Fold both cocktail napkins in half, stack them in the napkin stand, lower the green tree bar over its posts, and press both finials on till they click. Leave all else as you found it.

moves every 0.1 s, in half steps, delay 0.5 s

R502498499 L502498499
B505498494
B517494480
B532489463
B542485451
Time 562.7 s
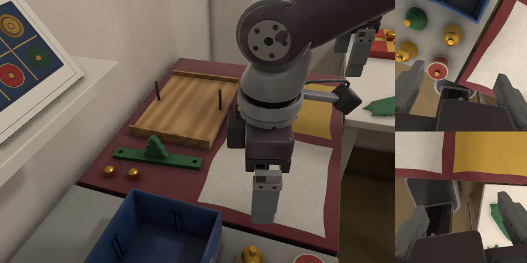C540 R574586403500600500509500600094e621481382 L518589325500600500509500600094e575499302

B545484447
B541486452
B531489464
B515495482
hold
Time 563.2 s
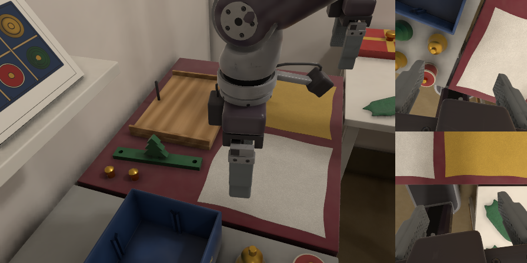C540 R571585415500600500519500598094e615481390 L507589343499600500519500598094e561499315

hold
hold
hold
hold
hold
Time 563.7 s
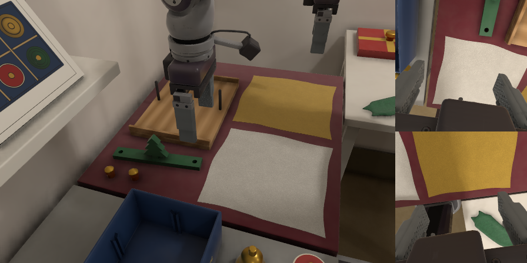C540 R568586430500600499530501595094e609481398 L496589365500600500530500595094e548498330

hold
R494506487500484500493 L513504490500516500493
R482518478500466500482e477502509 L520514487500536500482
R475526471500454500500e470504509 L526522484500548500500
R472530466500448500489e468508506 L531524481500556500489
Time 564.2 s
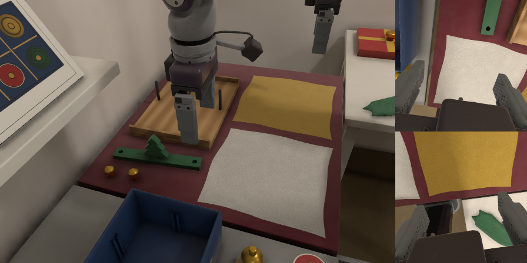C540 R568586429500600499530500596094e609481398 L496589364500600500530500596094e547499330

R471532464501444502500e467512504 L534524479500560500500
R471530464499444503489e466514502 L534524479500560500489
R471530464499444503500e465514500 L532524480500558500500
R471532464499444503489e462516500 L532524480499558498489
R472532466498444501500e460516499 L531524481499560498500
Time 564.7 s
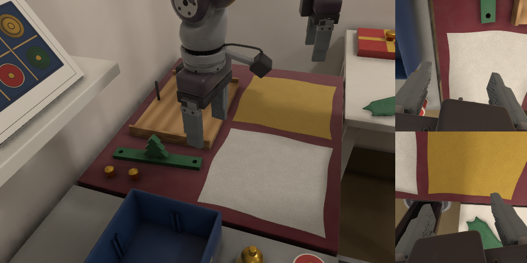C540 R563591423501600500498500600065e603482400 L502594361500600500560500580065e549497329

R473532467500444500497 L531528481500560500497
R468538463501444502500 L534536479500558500500
R464546457499446503500 L539542476500556500500
R463554455498446501500 L541550475500556500500
R464554457499448503500 L539552476500554500500
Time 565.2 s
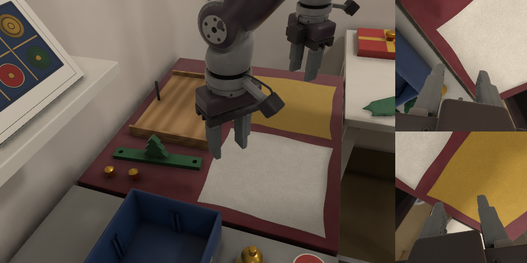C540 R556599414501600500452500588043e595485400 L510600356500600500591500540043e552496327

R469548465499456503500 L534546479500546500500
R478536471499466503500 L527536483500534500500
R488520484499482503500 L515518491500518500500
L505504497500506500500
hold
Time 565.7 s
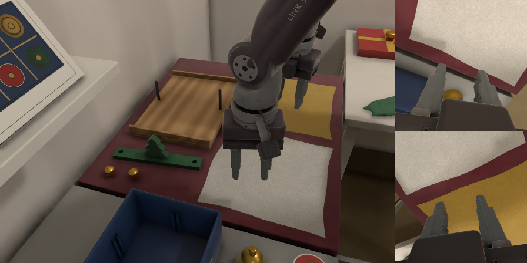C540 R547612403501600500415501553040e581493398 L519612351500600500599500487040e552497328

R502498499
R502498499500498500500
hold
R500514496500500500500 L502514503
R499542487500502500500 L502540511502502499500
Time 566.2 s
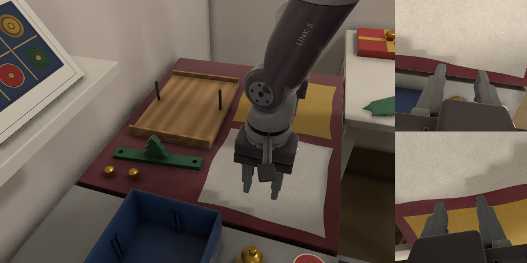C540 R543619399500600500406500535040e573499395 L524619348500600500594500465040e551500329

R498556482500504500500 L500554514
R499552487 L500550512500502500500
R502538492 L503536508
R502526496 L502524503
R503516498 L503516501
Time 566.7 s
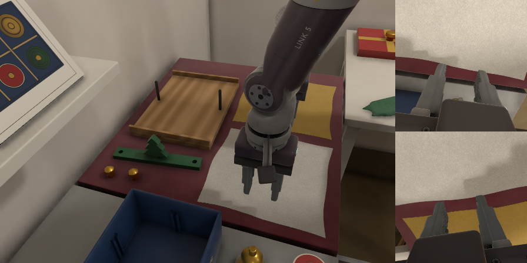C540 R542622398500600500406500534040e572500395 L524622349500600500594500465040e551501330

R502510499 L502512499
R499508498 L502508499
R502506499 L502504499
R502502499 L502504499
hold
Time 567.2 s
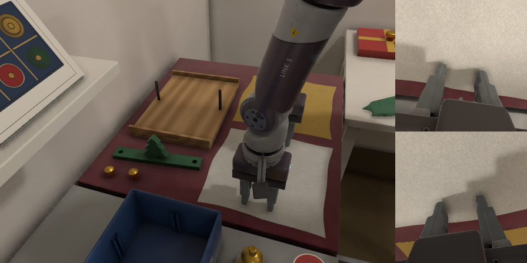C540 R542633395500600500407500536040e565509394 L524633351500600500593500464040e545511335

hold
R500504500498500501490 L500504500499500498490
R498504501 L497504499
R494502501500500500490 L497504499499500498490
R494502501500500500490 L494504501
R492504503500500500490 L496504500502500499490
